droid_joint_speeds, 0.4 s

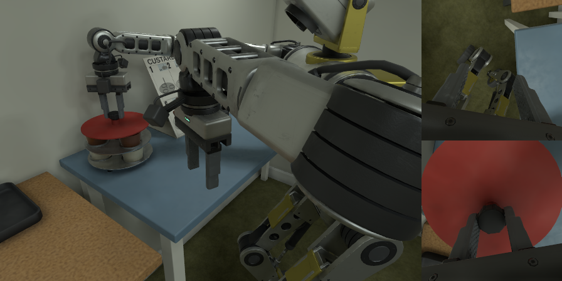R joints 95 20 -84 52 -91 99 126, 586 -171 147, 0 0 -100, -100 7 0, 33. L joints 120 57 -100 128 -67 92 -81, 322 196 182, 0 0 -100, 48 -88 0, 60. Torso joints 349. Base. Camera 317 615 463, -2 -89 -46, -100 3 0

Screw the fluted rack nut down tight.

[0.00, 0.00, 0.00, 0.00, 0.00, 0.00, 0.70, 0.73, 0.00, 0.00, 0.00, 0.00, 0.00, 0.00, 0.00, 0.46, 0.000, 0.000, 0.000, 0.000]
